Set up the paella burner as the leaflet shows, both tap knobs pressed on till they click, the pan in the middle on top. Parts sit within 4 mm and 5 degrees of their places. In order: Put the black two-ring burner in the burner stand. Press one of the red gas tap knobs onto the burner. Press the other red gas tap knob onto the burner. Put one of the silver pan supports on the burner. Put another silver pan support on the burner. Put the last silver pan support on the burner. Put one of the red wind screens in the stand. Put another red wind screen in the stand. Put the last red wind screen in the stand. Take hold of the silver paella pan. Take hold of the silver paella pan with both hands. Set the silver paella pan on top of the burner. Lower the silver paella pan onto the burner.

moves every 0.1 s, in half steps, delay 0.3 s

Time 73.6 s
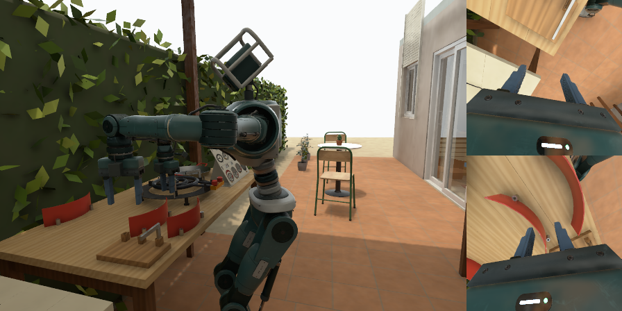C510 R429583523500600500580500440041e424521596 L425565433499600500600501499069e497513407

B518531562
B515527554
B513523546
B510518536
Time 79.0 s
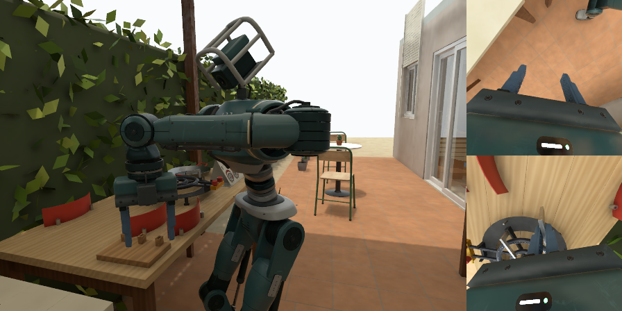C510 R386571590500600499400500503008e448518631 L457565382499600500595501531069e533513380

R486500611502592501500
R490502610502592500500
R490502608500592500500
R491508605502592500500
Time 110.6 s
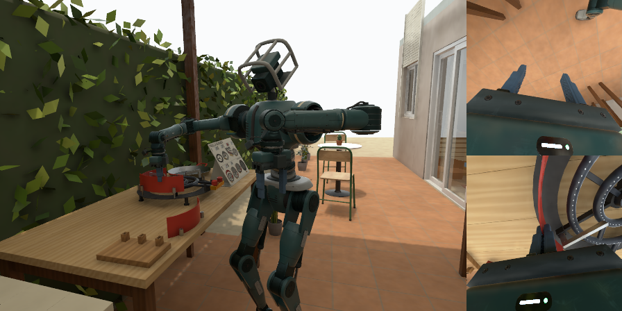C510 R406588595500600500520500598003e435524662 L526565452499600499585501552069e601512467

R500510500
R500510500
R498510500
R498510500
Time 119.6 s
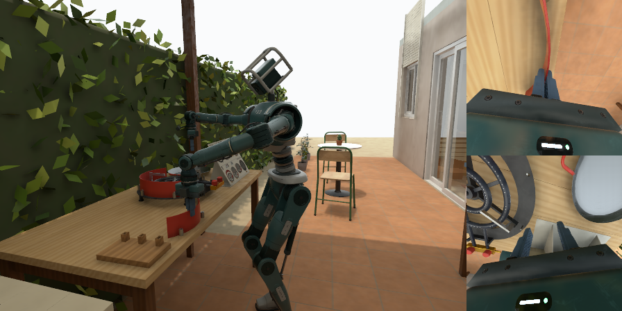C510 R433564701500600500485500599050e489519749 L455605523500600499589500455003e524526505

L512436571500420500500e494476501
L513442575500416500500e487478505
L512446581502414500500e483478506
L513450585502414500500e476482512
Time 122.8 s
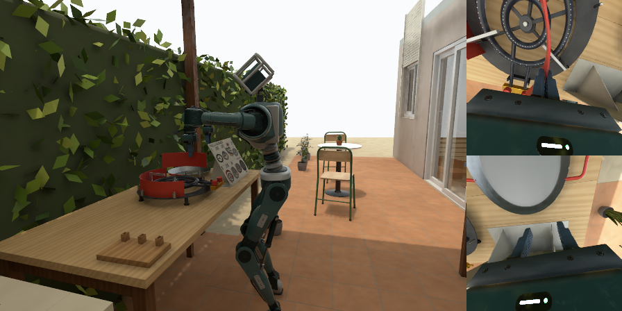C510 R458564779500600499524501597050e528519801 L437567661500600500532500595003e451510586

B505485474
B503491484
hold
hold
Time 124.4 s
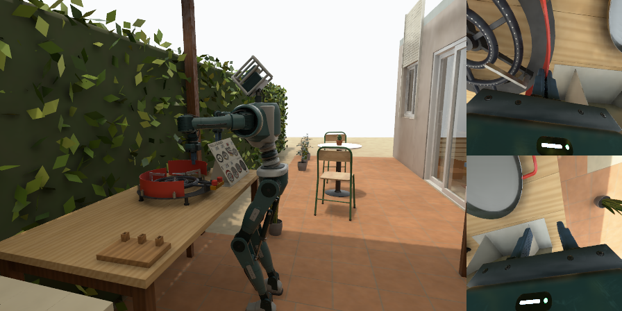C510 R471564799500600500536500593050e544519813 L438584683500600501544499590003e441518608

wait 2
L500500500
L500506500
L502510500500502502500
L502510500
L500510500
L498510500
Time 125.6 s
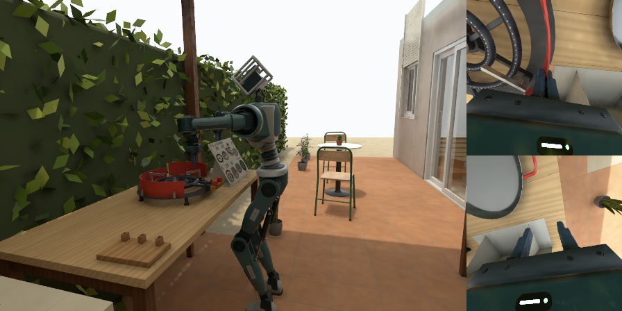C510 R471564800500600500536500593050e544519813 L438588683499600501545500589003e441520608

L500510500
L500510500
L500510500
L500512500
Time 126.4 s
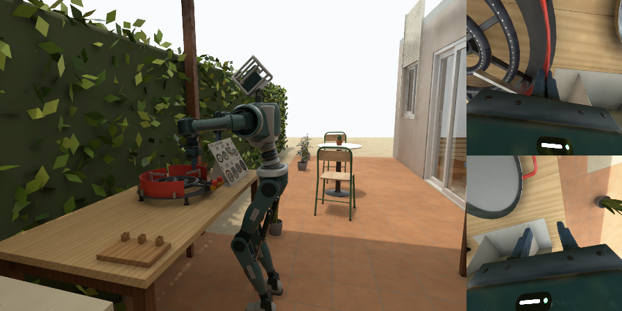C510 R471564800500600500536500593050e544519813 L438593683499600501545500589003e441522609

L500510500
L500510500
hold
L500500500
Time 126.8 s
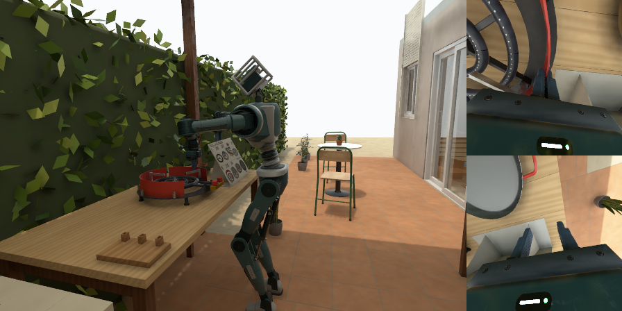C510 R471564800500600500536500593050e544519813 L438595683500600500545500589003e441523609

hold
hold
hold
hold
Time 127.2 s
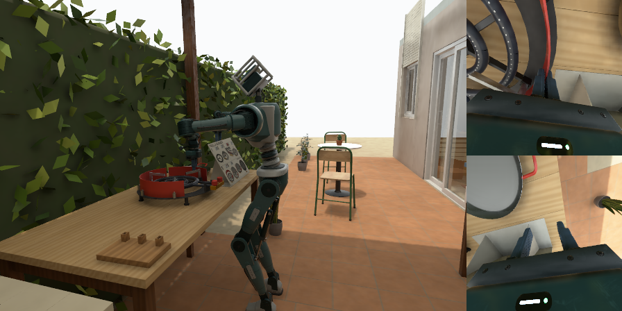C510 R471564800500600500536500593050e544519813 L438595683500600501545500589003e441523609

hold
L500500498500500500513
hold
hold
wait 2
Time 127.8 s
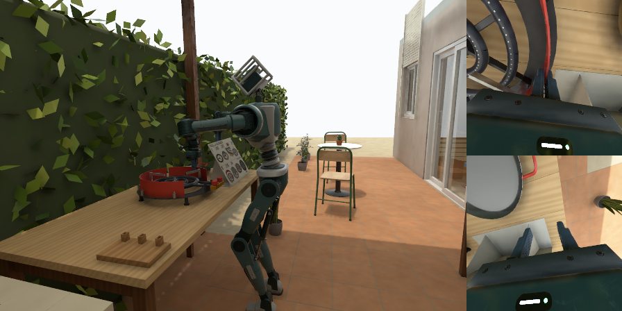C510 R471564800500600500536500593050e544519813 L438595683500600501545500589013e441523609

hold
R485514506501500506500 L502482500
R470532512505502513500 L500462502
R456548515509504520500 L490440511501500504500
R447556517510504524500 L475430523504500507515
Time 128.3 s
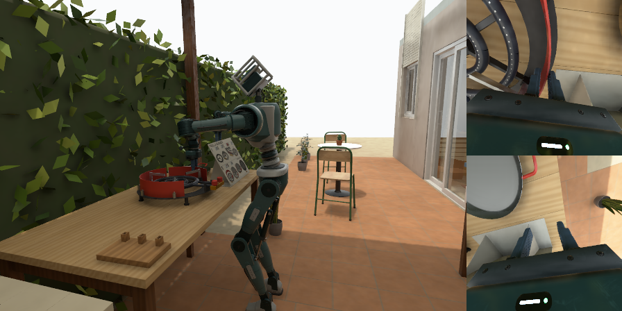C510 R470565800498600500536501593050e543519813 L438593683500600501545500589016e441523609

R443562520511504526500 L447444550508498516500
R442562523511504528500 L420472576513498526525
R442562523511504528500 L407496591514498530500
R444558522511504526500 L405508592514498530511
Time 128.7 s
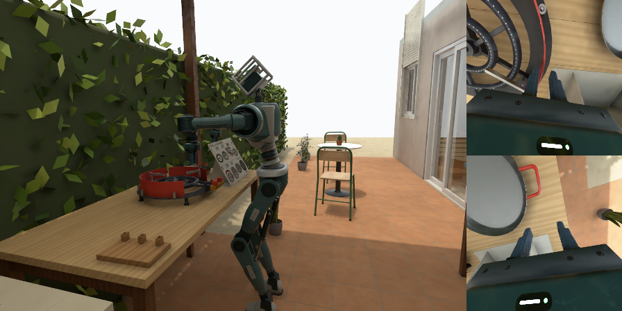C510 R460576804483598507538500592050e542523812 L432581688493600504544500590030e440517611

R453550518510504524500e493512498 L406522587514498532500e495512571
R462538514509504518500e491516496 L413534582514498530500
R477520508505502511500e493510498 L435546562510498524500
L458552539506498515500
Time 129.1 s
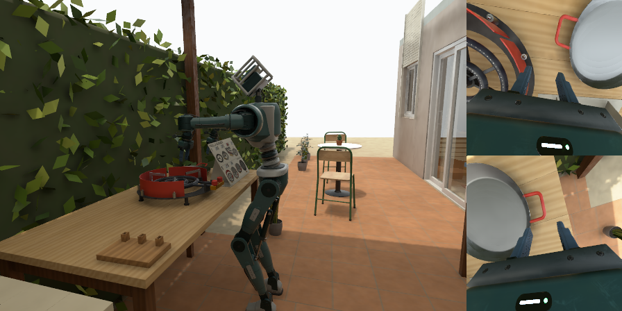C510 R449588808466593515541500591050e540527812 L413582707473595513543500590050e438519626

L480536517504500507500
L493514506503500503500
hold
L502502500
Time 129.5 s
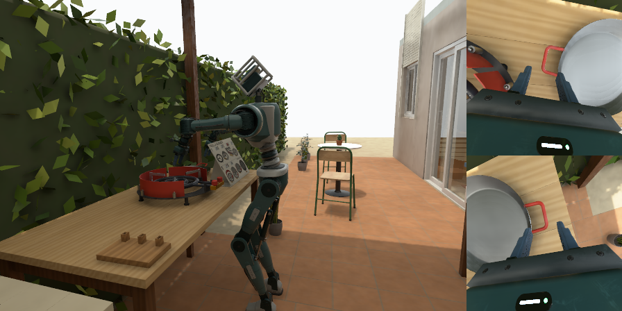C510 R446591809462591518542500591050e539529811 L403590716462591517542501591050e439524635

hold
hold
hold
R493516504500500500494 L493518504500500500494
R486534510500500500486 L485536506500500500486
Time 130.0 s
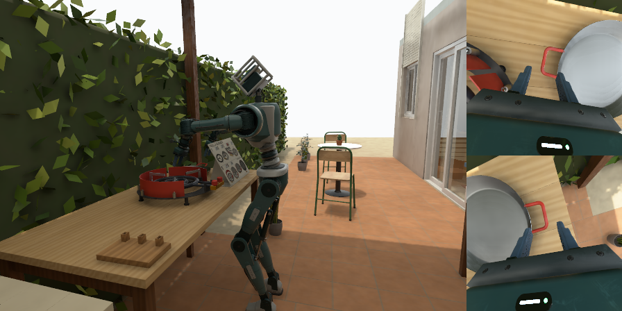C510 R446591809462591518542500591050e539529811 L403591716461591518542500591050e439524635

R478550512 L478552510
R475554515502498501496 L474558511502500500496
R476554512 L476558510
R478550512 L477552508
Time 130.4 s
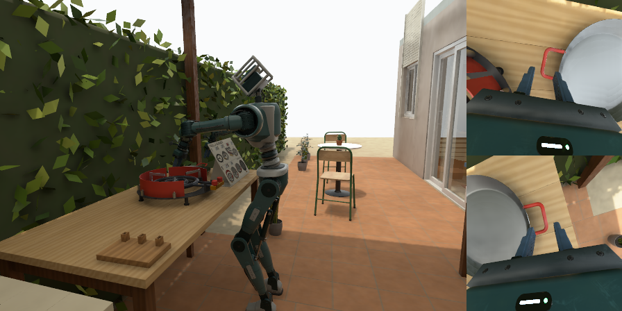C510 R443597811462591517542500591036e536531810 L400597717461591517542500591036e440528637

R482540509 L484540508
R487528505 L487530507
R494516501 L493516504
R498506500
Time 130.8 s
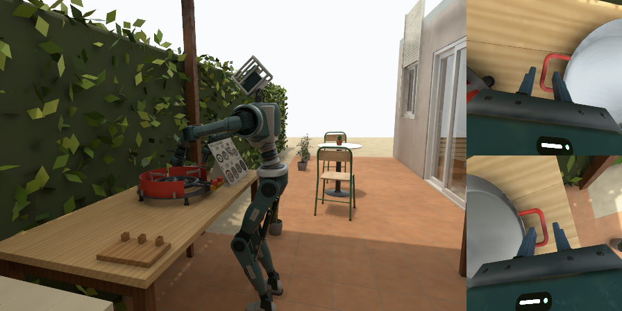C510 R438607814461590518541499591034e531536808 L396608719462591518542499591033e442535642

hold
hold
hold
R500498500500500500466 L500498500500500500466
hold
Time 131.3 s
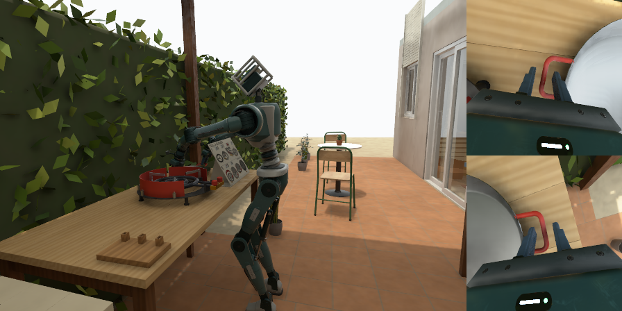C510 R438609814461590518541499591034e530537807 L395610720462591518542499591033e442536644

R500500500
hold
hold
hold
hold
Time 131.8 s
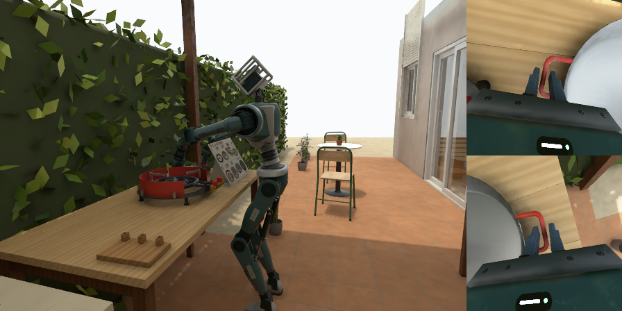C510 R438609814461590518541499591011e530537807 L395610720462591518542499591011e442536644

hold
R500480500 L500480500
R500456498 L500456498
R499422494 L498422492
R500402484 L502404483
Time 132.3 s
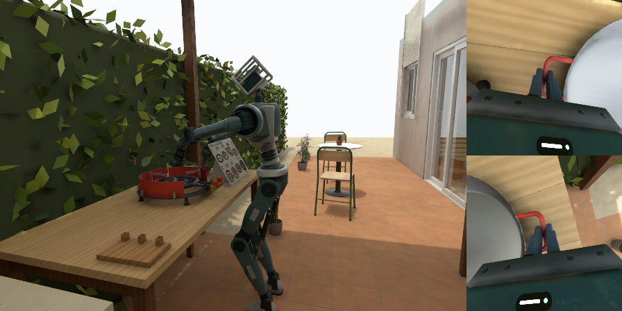C510 R438608814461591518541499591010e530536808 L395610720462591518542499591010e442536643

R499396469 L502398468
R497406455 L503408454
R496416441 L501418438e492448428
R497426429500498500500 L502428425500498500500
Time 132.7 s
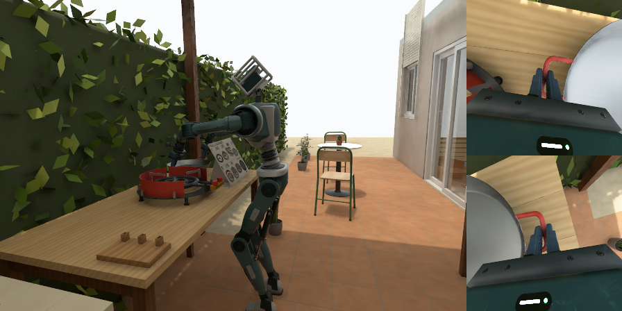C510 R438591811461590518541499591010e532531809 L395592717462591518542500591010e439526637

R496438419 L503440415
R497450412 L504454408500498500500
R495458406500498502500 L502462402
R497466404e462488487 L504470400500498500500
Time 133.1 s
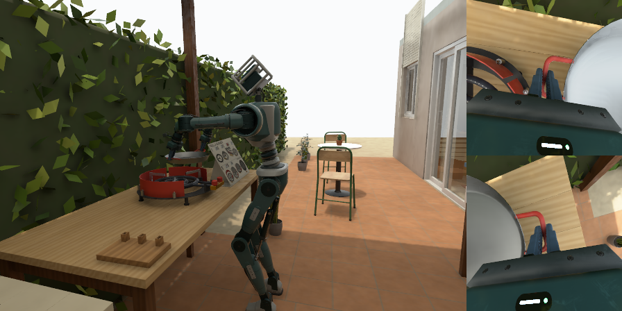C510 R437576796462591518540499592010e529526809 L395577702462591518541499591010e439517620

R497474404498498500500e454488483 L504476400
R496480402498498500500 L503482398498498499500e531490418
R496486400500498500500 L501486397e538492414
R496488400500498502500 L503490396500498500500e545496415
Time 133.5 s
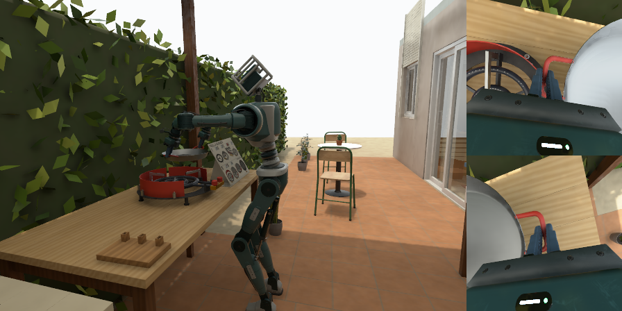C510 R436569776461591517539499592010e520524806 L396570681461590518540499592010e443514601

R496492400500498502500 L503496396500498500500e548502420
R498496400 L503498398e550506428
R496496400500498502500 L503498396498498500500e557502430
R496498402 L505500398
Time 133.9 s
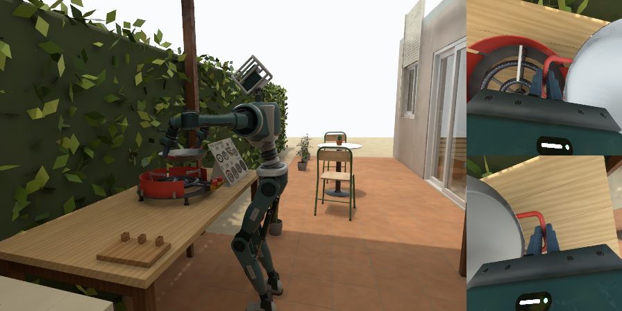C510 R435568755461591516537499593010e508523799 L396569660461590517538499592010e452514583

R496498402500498500500 L503498398500498500500
R496496400500498500500 L503496396500498500500
R498502400 L503502398
R498502400500498502500 L503502398500498500500
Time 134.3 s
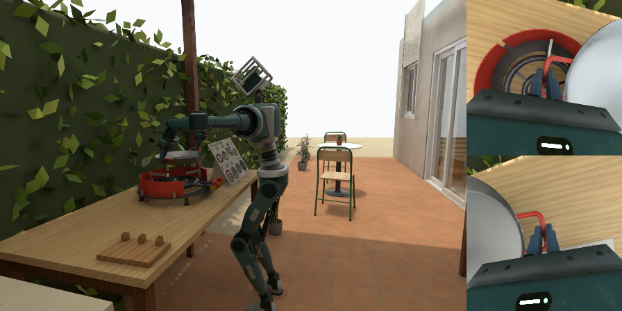C510 R433567735461591516536499593010e495525788 L396569638461590517537499593010e464515569

R496504402 L503502398500498500500
R496504400500498502500 L503504398
R498508400500498500500 L503508398498498499500
R497512404 L502512402498498500500
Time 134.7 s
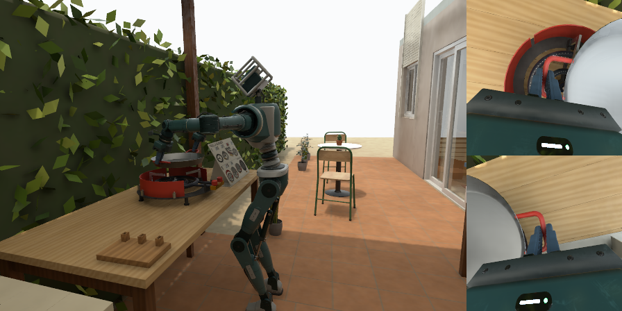C510 R432568714461591515535499594010e484525773 L397570617460590516536499593010e477517560

R497518420499498502500 L502518419498498500500
R499520440 L504522441498498500500
R500514469 L503514470
L501502489
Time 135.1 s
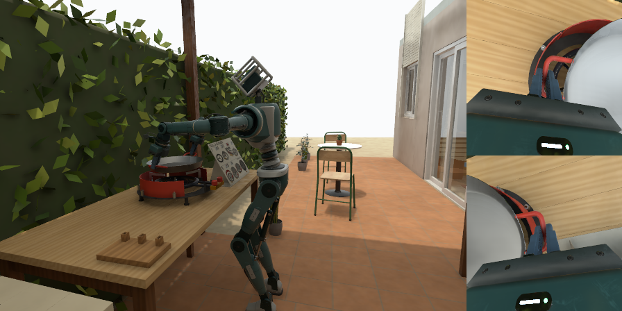C510 R431571694460591515533499594010e478527756 L397573597460590515535499594010e487519555

hold
hold
hold
hold
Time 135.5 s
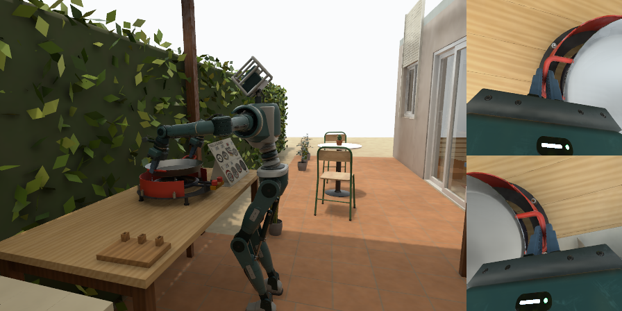C510 R431574690460591514533500594010e477528753 L397575593460591515534500594010e488519554

hold
R500498500 L502498500
R498502499500498502500 L504502499500498500500
R498504499 L504506499
R500506498 L502508500
R500508498 L502508501
R502510500 L502508501
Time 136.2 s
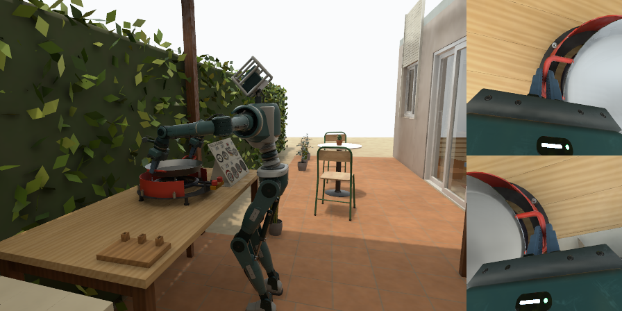C510 R431574690460590514532499595010e477528753 L398576592460590514533500594010e489519554

R502508500 L502508501
R502508500 L502508501
R500508498 L502508501
R500508500 L500508502
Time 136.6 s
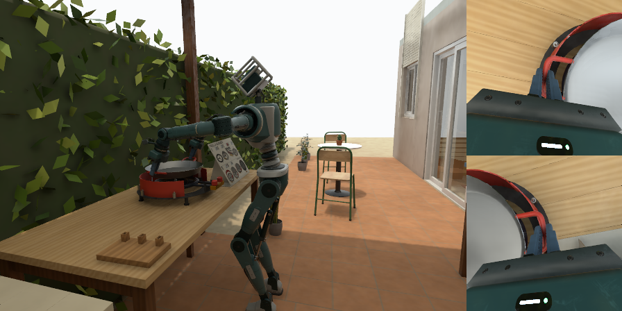C510 R431577690460590514532499595010e477530753 L398578592460590514533500594010e488519554

R502496500 L502498500
L502498500
hold
R500496500
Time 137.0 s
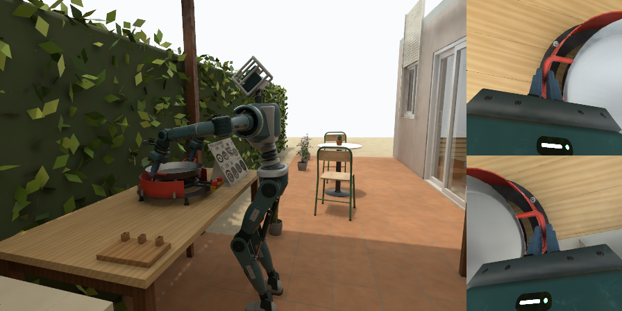C510 R431578690460590514532500595010e477530753 L398579592460590514533500594010e488519554

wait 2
R500500498500500500520 L500498502500500500520
hold
R500500500
hold
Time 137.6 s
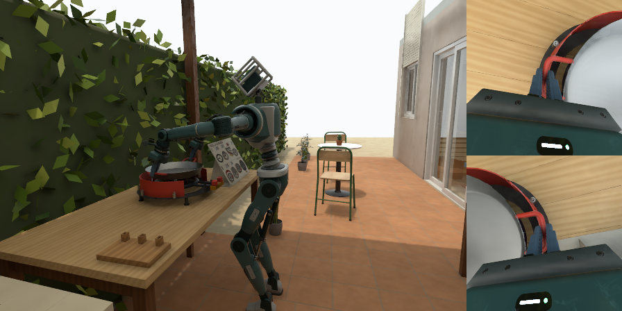C510 R431578690460590514532499595010e477530752 L398579592460591514533500594010e488519554

hold
hold
hold
hold
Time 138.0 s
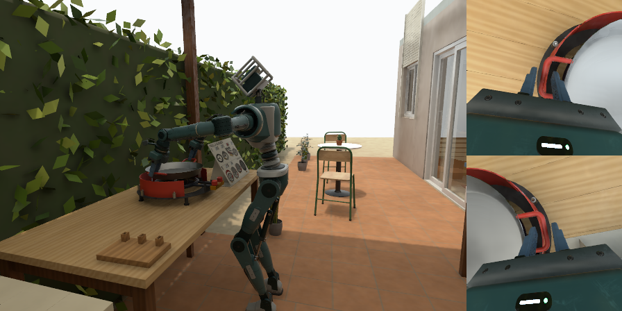C510 R431578690460590514532499595030e477530752 L398579593460591514533500594030e488519554

R500474500 L500476500
R500446500 L500446498500500500503
R502422500 L503422497
R502412500500500500503 L510414491500500500509
R504404501 L531418474
R515406502500500500509e500424502 L553432456500500500514
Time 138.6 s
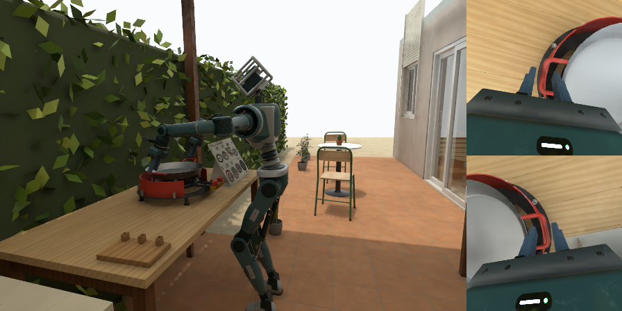C510 R431568690460590514532499595030e477525752 L398569592460590514533500595033e489518554

R542418504e510400514 L571454439e576512483
R569434505500500500514e518396522 L578470433502502500514e584520481
R593456508e525408525 L573480438e577522487
R601468510502500500514e524428523 L560484450e563512495
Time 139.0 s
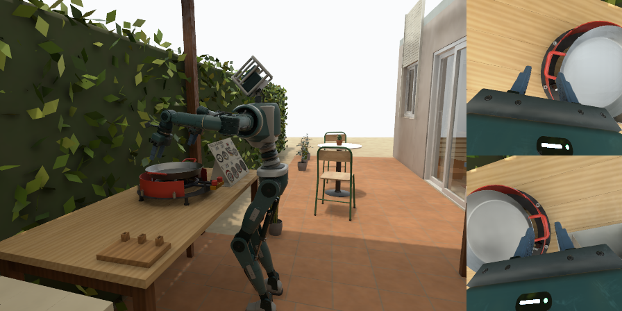C510 R435549690459590514532500595042e477509754 L408555584459590514533500595055e500519551

R596480511e525440516 L534492473
R578486507e521452509 L512498489
R544492503
R516498500
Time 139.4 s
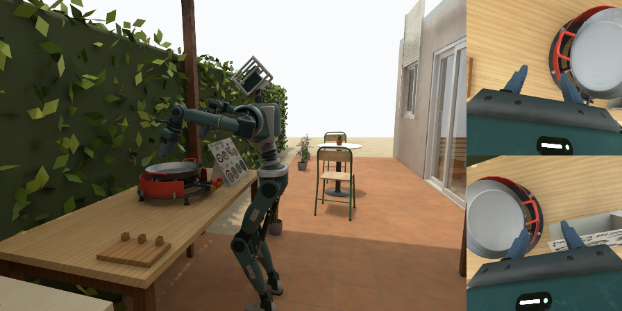C510 R455541692459590514532500595064e482493758 L420551573460590515533499594064e513522549

hold
hold
hold
hold
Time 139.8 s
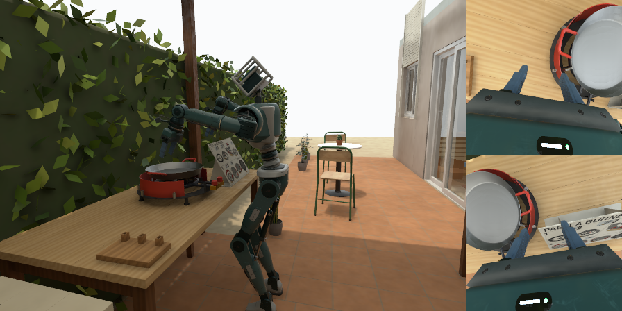C510 R460540692459590514532499595064e484490759 L420551573460590515533499594064e513522549

hold
hold
hold
hold
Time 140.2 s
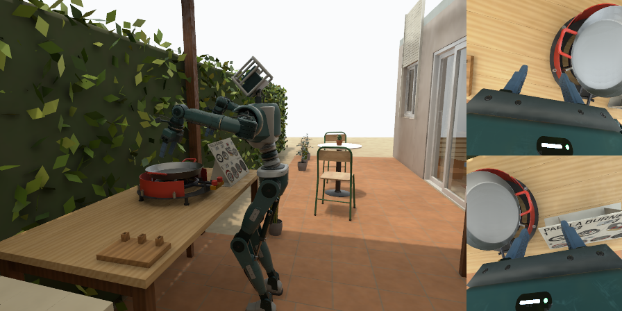C510 R460540692460590514532499595064e484490759 L420552573460590515533499594064e513522549

hold
hold
